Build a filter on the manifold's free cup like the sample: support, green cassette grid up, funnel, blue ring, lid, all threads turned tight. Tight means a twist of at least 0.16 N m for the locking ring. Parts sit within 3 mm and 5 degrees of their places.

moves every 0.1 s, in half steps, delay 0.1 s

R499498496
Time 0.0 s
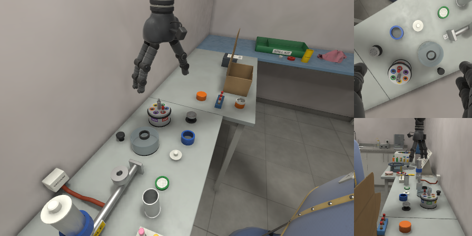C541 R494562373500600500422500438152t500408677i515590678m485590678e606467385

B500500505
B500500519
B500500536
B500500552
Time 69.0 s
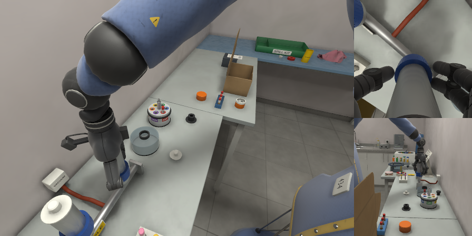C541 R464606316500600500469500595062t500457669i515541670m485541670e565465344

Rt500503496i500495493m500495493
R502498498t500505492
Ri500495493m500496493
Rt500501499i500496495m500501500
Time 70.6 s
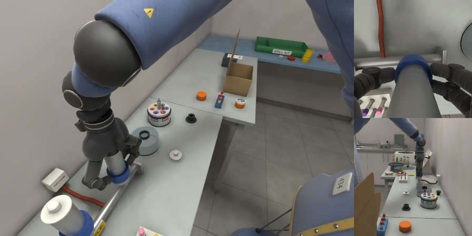C541 R464607316500600500556500583050t500462665i515534662m485535662e559475363

R502494496500610500500i500493498
R502494496502608500500
R502494496502606500500e480536531
R502494496500608500500
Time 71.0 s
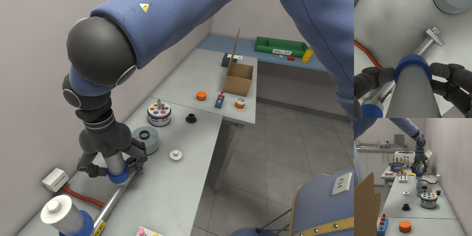C541 R464607316500600500598499519050t500462665i515534662m485535662e555483373

R502494496500608500500e482538531
R502494496500604500500e487526519
R502494496502596500500e491520511
R502494496500592500500
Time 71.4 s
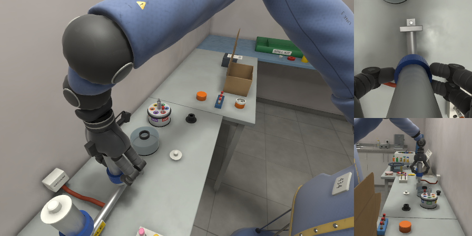C541 R464606317501600500584499446050t500462665i515534662m485535662e552489379

R502494496500592500500e485530521
R502494496500598500500
R502494496502596500500e490516507
R502496496502586500500e498500496
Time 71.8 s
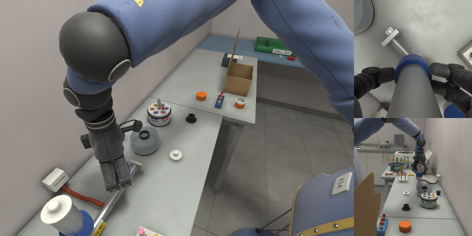C541 R464607316500600499531499405050t500462665i515534662m485535662e549495383

R502494496502570500500
R502494496500558500500e494512506
R500496496500552502500e498506502
R502494496500550502500
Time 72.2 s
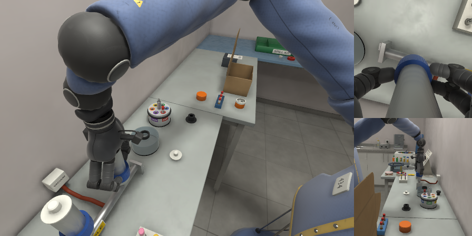C541 R464607316500600499482499402050t500462665i515534662m485535662e548496384

R502494496500548500500t500514494i500494499m500492498e496506500
R500496496500546500500e500496492
R500494496502548500500e503486486
R502494496502548500500
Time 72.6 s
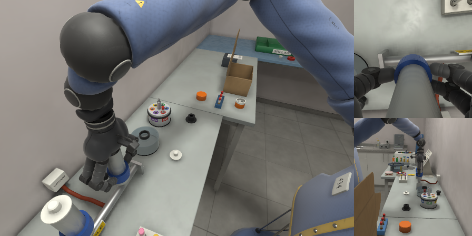C541 R464607316500600499450499413051t500462665i515534662m485535662e549496384

R500496496500540500500
R500496496500522500500
hold
hold
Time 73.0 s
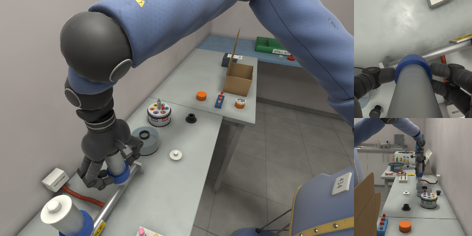C541 R464607316500600500432499427050t500462664i515534662m485535662e549497384

Rt500511496i500495499m500493498
Rt500504499i500498500m500497500
Rt500499501i500501501m500500501
Rt500499502i500502503m500502503
Rt500497505i500503506m500503506
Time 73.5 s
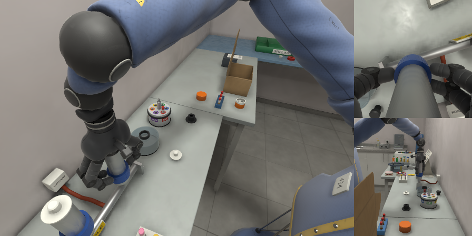C541 R464606316500600500432499427053t500460666i515535663m485536663e549496384

Rt500497506i500504507
Rm500502504
Rt500499501m500501502
Rt500500499i500501500m500502501
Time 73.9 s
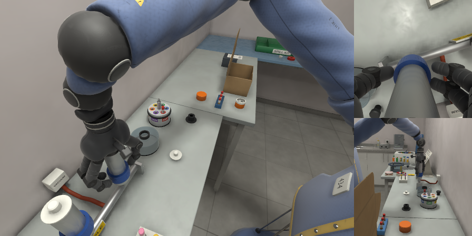C541 R464606316500600500432500427061t500457672i515540670m485540669e548496384

Rt500500498i500501500
hold
Rt500500498i500501500
R502494498
R502474498e507484490
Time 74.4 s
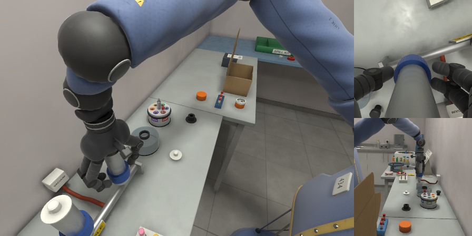C541 R464606316500600500432500427061t500457670i515540670m485541670e548496384

R500448498e521456473
R500418498e534432458
R502398498e538432456
R500388498e536442460
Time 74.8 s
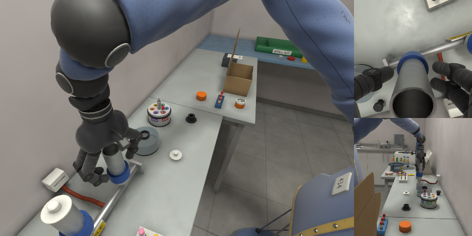C541 R464597316500600500432500427062t500457669i515541670m485541670e553488379

R502392500e540440456
R523408517500504498500e557434471
R550430537502506498500e565448509
R571466558500510500500e563474557
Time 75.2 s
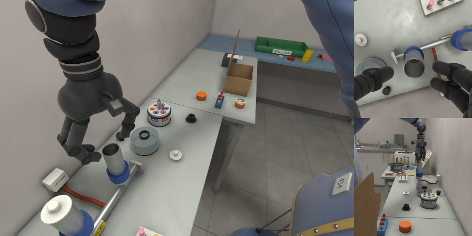C541 R466576317500600500431500427062t500457669i515541670m485541670e564474372

R580502566500512500500e559496585
R580530568500514500500e551510591
R577542562500514498500e545520588
R573554556500514498500e539528586
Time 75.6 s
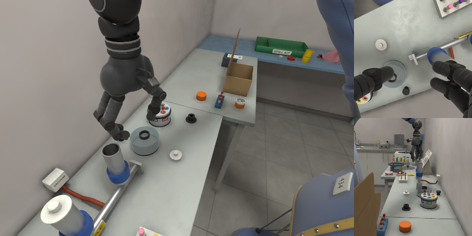C541 R481574331499600500426500433062t500457669i515541670m485541670e577471387

R567564552500514498500e530534580
R561574549500516498500e522540575
R556582543502516498500e516544569
R548590535502514500500e507550564
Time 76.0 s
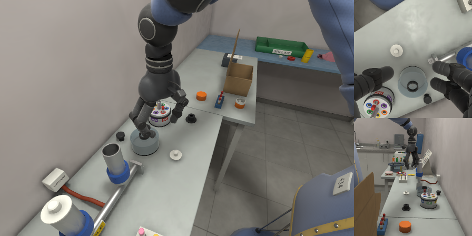C541 R495587343500600500419500442062t500457669i515541670m485541670e585477404

R540594530500512500500e499552556
R531598522500512498500e489554549
R525598515500512498500e478558541
R514586507500508500500e472564540
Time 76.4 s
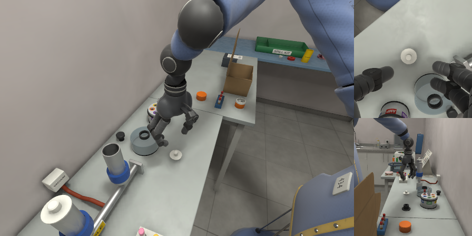C541 R504607350500600500414500450062t500457669i515541670m485541670e585487416

R506564504e474556531
R502534500
R502512498
hold
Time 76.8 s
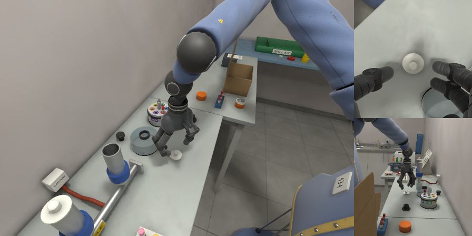C541 R506622351501600500412500453062t500457669i515541670m485541670e580497422

hold
R502514498500502500500t500502498i500497495m500497495
R502532498t500505493i500496493m500495493
R502544498t500505493i500496493m500495493
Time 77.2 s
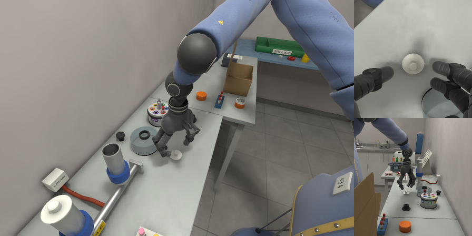C541 R506623351500600500412500453060t500457668i515540669m485540669e580498422

R500546498i500498495m500498495
R502538496t500502497
R502528498t500501501i500499500m500500499e488516501
R502512498t500502504i500496499m500496499e496506500
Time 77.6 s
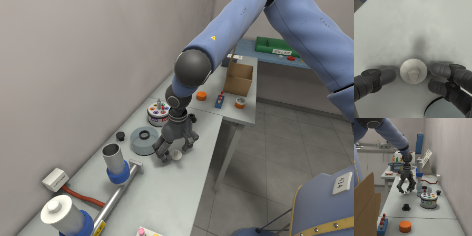C541 R506632351500600500411500454050t500463661i515536662m485535661e576504424

Rt500499500i500500499m500500501
R500498498t500500497i500501499m500501500
Ri500502500
Rt500504497i500496499m500497498
Rt500505499i500495499m500495499
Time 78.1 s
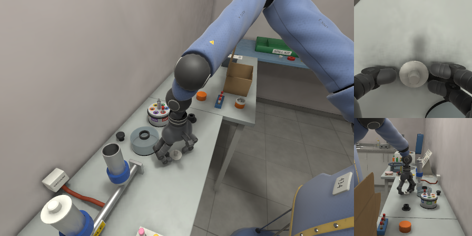C541 R506634351500600500411500454049t500463660i515535661m485535661e575505423

hold
Rt500503500i500495500m500495500
Rt500506500i500495500m500495500
Ri500495500m500495500
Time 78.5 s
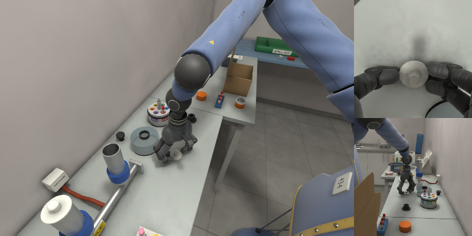C541 R506634351500600500411500454040t500468659i515530660m485530660e575505423

Rt500501499i500499499m500499499
Rt500503497i500498498m500497498
Rt500505497i500496498m500496498
hold
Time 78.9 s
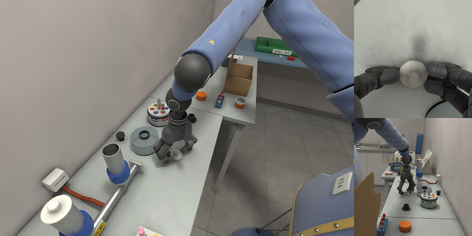C541 R506634351500600500411500454038t500468659i515529660m485529660e575505423

Rt500506498
hold
Rm500495498
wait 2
R500472496
R500444496
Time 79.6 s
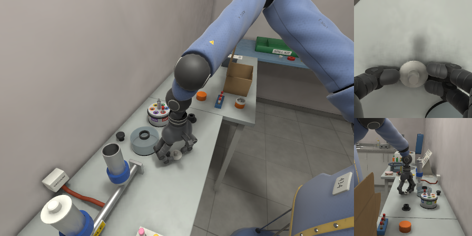C541 R506634351500600500411500454038t500469659i515529660m485530660e575505423

R498414494e531454488
R493398490e533446480
R483388483e526444471
R477390477502500500500e516448465
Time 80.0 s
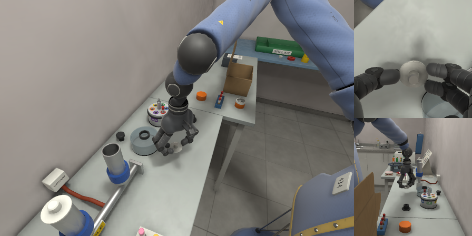C541 R505619351500600500411500454038t500469659i515529660m485530660e581496421

R468396472e506450458
R462400466e497452450
R454406458e487456443
R447412451e478462435
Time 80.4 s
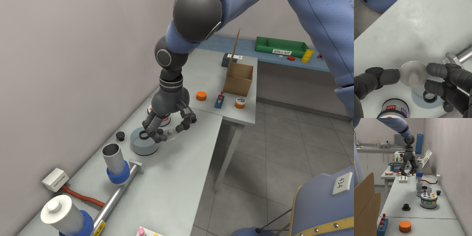C541 R500600346500600500411500454038t500469659i515529660m485530660e583485412

R439422443e466468428
R433432440e467458410
R426442436e466452396
R424454432e458468398
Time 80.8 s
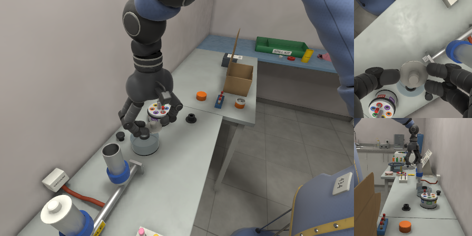C541 R487581335500600500411500454038t500469659i515529660m485530660e578476396

R420468430e445492409
R420484432e439508417
R435502445500498502500
R456514460
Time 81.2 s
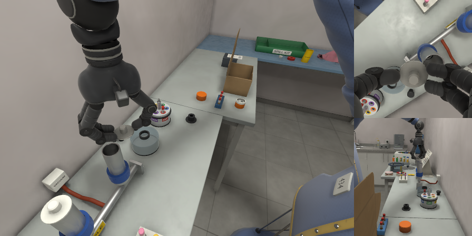C541 R470574321501600500411501454038t500469659i515529660m485530660e568472375

R481512479
hold
R502498498
hold
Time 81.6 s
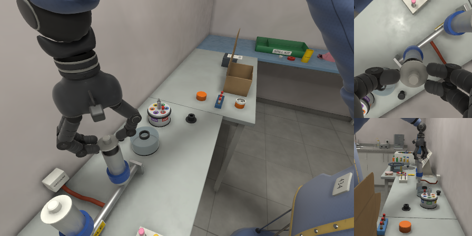C541 R464576316500600501412501453038t500469659i515529660m485530660e562474369

hold
R500502498
R500508498500500502500
R502510498
